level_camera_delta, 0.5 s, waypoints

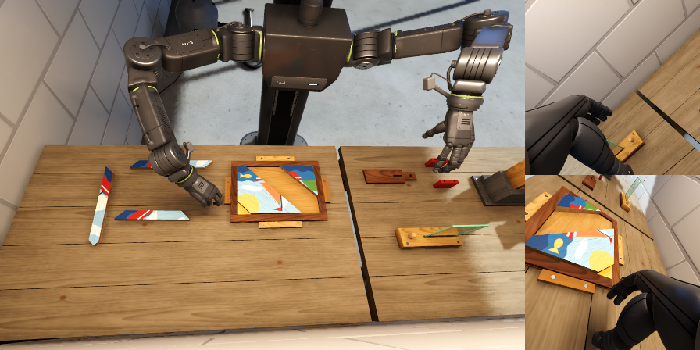R -116 759 334, -8 100 6, 91 10 -41, 46, tips 13 10 105, 20 69 106, 5 69 105, -8 34 55, -18 33 50. L 455 514 364, 0 100 0, -1 0 100, 81, tips 13 10 103, 18 -89 104, 3 -90 105, -11 -90 102, -24 -88 86. Base. Camera 826, 6 87 48, 100 -7 0

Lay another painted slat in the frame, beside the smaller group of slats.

R385501471493586496499t500500500i500500500m500500500r500500499l500500500 L500500500500500500500 B500500500
